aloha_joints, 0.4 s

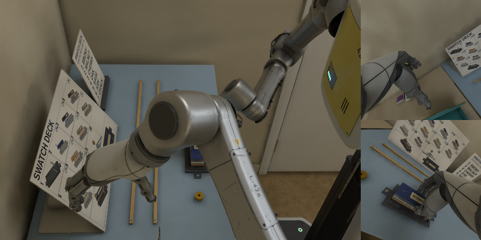R joints 2 37 -55 124 -13 -76 67, 431 -170 63, 3 1 -100, 100 -2 3, 38, tips 14 23 134, 26 77 136, 8 77 136, -11 47 60. L joints 51 64 -25 125 60 -98 56, 617 300 479, 0 0 -100, -100 0 0, 104, tips 9 10 133, 25 -112 135, 6 -113 135, -11 -113 131. Torso joints 922. Base. Camera 527 689 1076, -3 -69 -73, -100 2 2
[0.884, 1.110, -0.432, 2.186, 1.051, -1.713, 0.981, 1.00, 0.009, 0.010, 0.133, 0.025, -0.112, 0.135, 0.006, -0.113, 0.135, -0.011, -0.113, 0.131, 0.039, 0.642, -0.964, 2.158, -0.231, -1.324, 1.172, 0.36, 0.014, 0.023, 0.134, 0.026, 0.077, 0.136, 0.008, 0.077, 0.136, -0.011, 0.047, 0.060, 0.922, 0.000, 0.000, 0.000]

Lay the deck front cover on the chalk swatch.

[0.883, 1.110, -0.432, 2.186, 1.051, -1.713, 0.981, 1.00, 0.009, 0.010, 0.133, 0.025, -0.112, 0.135, 0.006, -0.113, 0.135, -0.011, -0.113, 0.131, 0.035, 0.642, -0.968, 2.144, -0.235, -1.306, 1.171, 0.22, 0.013, 0.034, 0.132, 0.025, 0.071, 0.135, 0.007, 0.073, 0.134, -0.011, 0.047, 0.060, 0.922, 0.000, 0.000, 0.000]
